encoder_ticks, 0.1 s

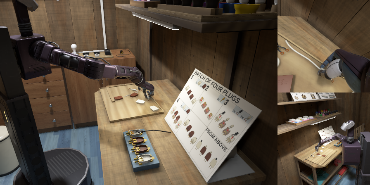R joints 59 76 -79 83 55 -41 59, 508 -479 22, 7 9 -99, 84 -54 1, 1, tips 13 29 105, 13 49 106, 5 37 62, -8 34 55, -18 33 50. Torso joints 622. Base. Camera -348 -1250 587, 64 64 -42, 70 -72 -2
2723,2913,1152,2997,2674,1581,2724,1,13,29,105,13,49,106,5,37,62,-8,34,55,-18,33,50,622,0,0,2048

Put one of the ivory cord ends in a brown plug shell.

2722,2913,1152,2997,2673,1582,2725,0,14,37,102,15,41,103,5,37,60,-8,34,54,-18,33,50,622,0,0,2048
